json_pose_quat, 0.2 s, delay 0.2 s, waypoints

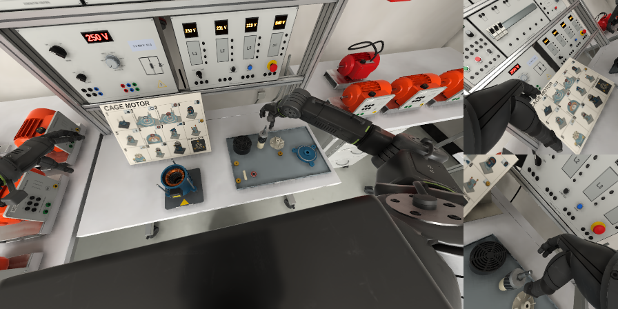R 543 -258 206, 1 1 -100, 99 16 1, 58, tips 13 4 104, 20 75 105, 5 75 105, -8 34 56, -18 33 50. L 430 381 337, 38 -18 -91, -82 38 -42, 81, tips 13 10 103, 18 -89 104, 3 -90 105, -11 -90 102, -24 -88 86. Base. Camera 118 -13 718, 49 -10 -87, -20 -98 0
{"right": {"position": [0.543, -0.258, 0.206], "rotation": [0.001, -0.648, -0.762, -0.008], "gripper": 0.058, "thumb": [0.013, 0.004, 0.104], "index": [0.020, 0.075, 0.105], "middle": [0.005, 0.075, 0.105], "ring": [-0.008, 0.034, 0.056], "little": [-0.018, 0.033, 0.050]}, "left": {"position": [0.430, 0.381, 0.337], "rotation": [0.115, -0.526, 0.823, -0.181], "gripper": 0.081, "thumb": [0.013, 0.010, 0.103], "index": [0.018, -0.089, 0.104], "middle": [0.003, -0.090, 0.105], "ring": [-0.011, -0.090, 0.102], "little": [-0.024, -0.088, 0.086]}, "base": [0.000, 0.000, 0.000]}

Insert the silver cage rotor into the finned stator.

{"right": {"position": [0.545, -0.262, 0.198], "rotation": [0.002, -0.654, -0.757, -0.003], "ring": [-0.009, 0.033, 0.055]}, "left": {"position": [0.429, 0.381, 0.337], "rotation": [0.115, -0.527, 0.823, -0.180]}, "base": [0.001, -0.001, 0.000]}
